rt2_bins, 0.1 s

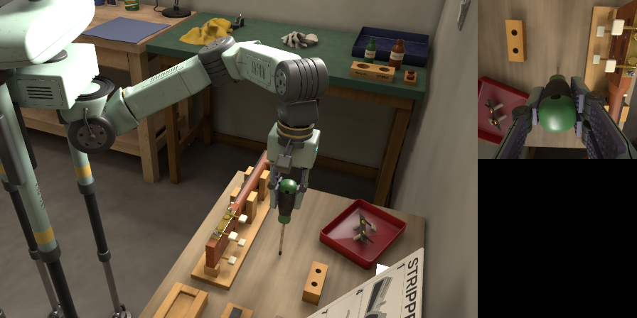R 699 -252 166, 0 0 -100, -96 28 0, 31. Base. Camera 626 -892 689, -3 82 -57, 100 5 3

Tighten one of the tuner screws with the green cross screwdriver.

0 128 128 130 128 128 133 208 128 128 128
